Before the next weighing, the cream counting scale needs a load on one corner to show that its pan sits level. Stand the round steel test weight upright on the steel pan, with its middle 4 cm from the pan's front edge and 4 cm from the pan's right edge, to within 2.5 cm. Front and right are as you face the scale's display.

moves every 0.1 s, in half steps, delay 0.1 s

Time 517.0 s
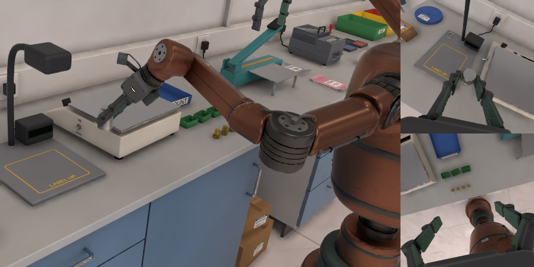C526 R568594646500600500563500578138e643544688 L459647559444579524540500592040e561612484

L449484634
L443484633
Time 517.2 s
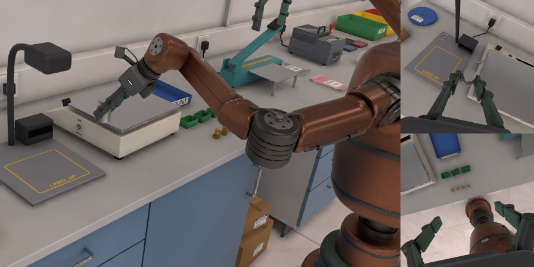C526 R568594646500600500563500578138e643544688 L455647569444579525540500591040e555615492

L439484631
L438492629
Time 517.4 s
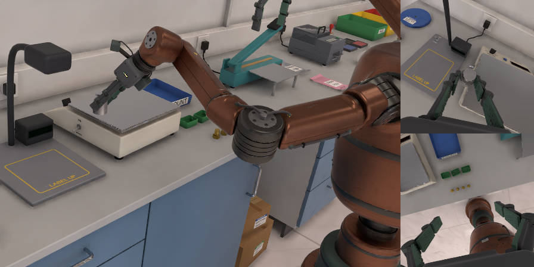C526 R568594646500600500563500578138e643544688 L451646580444579525541500591040e549618502

L439504624
L446524609
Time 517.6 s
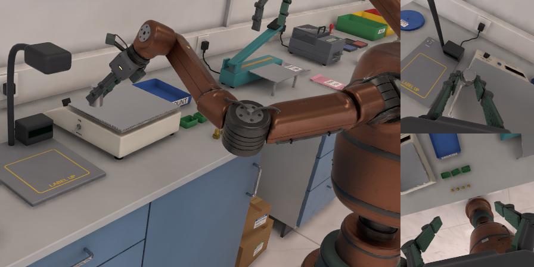C526 R568594646500600500563500578138e643544688 L446646590444579525541500591040e543620513

L458540587
L472544555
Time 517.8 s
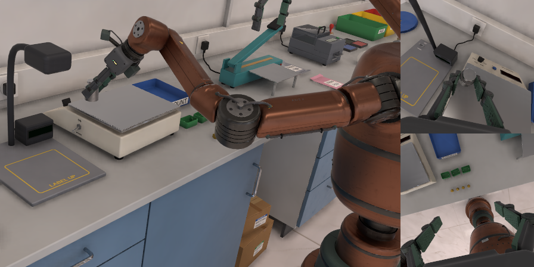C526 R568594647500600500563500578138e643544688 L441647599445579525541500591040e540622524

L488542528
L495532511
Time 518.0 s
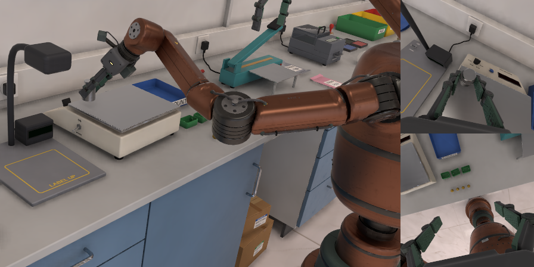C526 R568594647500600500563500578138e643544688 L438651605444579525541500591040e539624530

L500524500
hold
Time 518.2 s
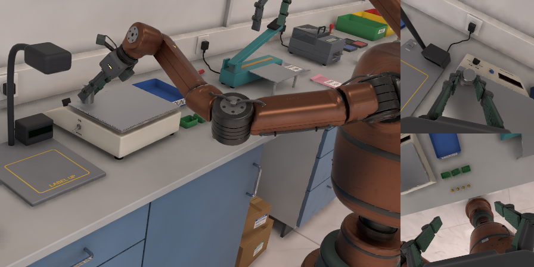C526 R568594647500600500563500578138e643544688 L438654606444579525541500591040e539625531

hold
L503498501
